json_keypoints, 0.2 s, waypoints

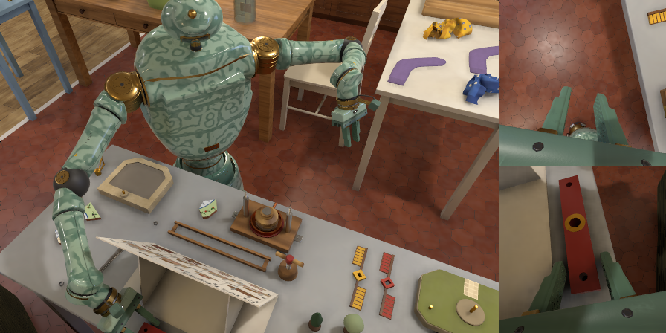R 691 -395 19, 54 46 -71, 65 -76 0, 44. L 473 373 202, 34 8 -94, 21 -98 0, 30. Base. Camera 1106 -293 1008, -61 29 -73, 44 90 -1
{"right": {"points": [626.4, -450.2, 104.0, 670.1, -370.3, 19.4, 711.8, -419.3, 19.2]}, "left": {"points": [432.9, 363.7, 314.4, 478.8, 348.4, 201.8, 468.1, 397.2, 201.8]}, "base": [0.0, 0.0, 0.000]}

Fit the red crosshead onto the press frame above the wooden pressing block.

{"right": {"points": [625.9, -450.4, 104.3, 682.5, -385.8, 19.7, 698.3, -404.3, 19.6]}, "left": {"points": [432.7, 363.7, 314.5, 478.6, 348.4, 201.9, 467.9, 397.3, 202.0]}}
